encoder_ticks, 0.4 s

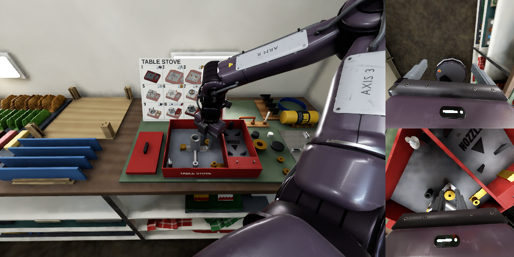R joints -28 132 14 116 -55 23 40, 426 -343 71, 1 0 -100, -99 -16 -1, 25. L joints 8 130 -13 117 -68 34 -19, 354 448 162, 0 0 -100, 71 -71 0, 110. Torso joints 621. Base. Head -36 43. Camera 121 -48 537, 59 -43 -68, -59 -81 0
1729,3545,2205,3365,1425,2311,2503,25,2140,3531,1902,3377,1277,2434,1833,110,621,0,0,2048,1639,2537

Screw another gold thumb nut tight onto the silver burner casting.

1721,3542,2203,3366,1431,2302,2502,0,2140,3531,1903,3377,1277,2434,1834,110,621,0,0,2048,1640,2538
